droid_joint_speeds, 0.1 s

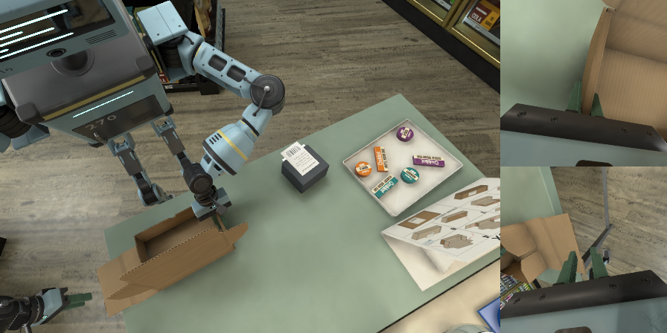R joints 112 59 -104 86 -64 61 -164, 532 -322 824, 0 46 -89, -1 -89 -46, 25. L joints 109 34 -106 111 -129 71 -93, 521 134 803, 42 0 -91, 0 -100 0, 9. Torso joints 402. Base. Camera 833 140 1703, -44 17 -88, 48 88 -7

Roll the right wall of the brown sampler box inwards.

[-0.02, -0.02, -0.01, -0.06, 0.02, -0.01, -0.05, 0.77, 0.00, 0.00, 0.00, 0.00, 0.00, 0.00, 0.00, 0.92, 0.000, 0.000, 0.000, 0.00]
